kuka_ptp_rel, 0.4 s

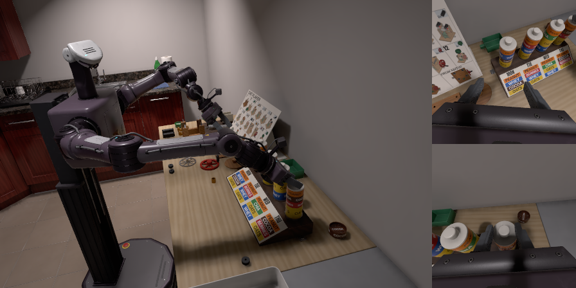R joints 98 38 -101 51 -38 7 -85, 820 -312 196, 75 19 -64, 24 -97 0, 42. L joints 111 31 -94 100 -70 -14 -37, 605 44 242, 62 -18 -76, -28 -96 0, 80. Torso joints 698. Base. Camera 605 -1072 735, -4 89 -45, 100 1 -7

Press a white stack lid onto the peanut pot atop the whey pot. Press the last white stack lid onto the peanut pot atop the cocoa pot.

R: PTP_REL {A1 4.30, A2 5.11, A3 -0.99, A4 7.72, A5 -2.51, A6 -1.12, A7 1.91}
L: PTP_REL {A1 0.00, A2 -0.06, A3 -0.01, A4 0.00, A5 -0.02, A6 -0.03, A7 0.05}
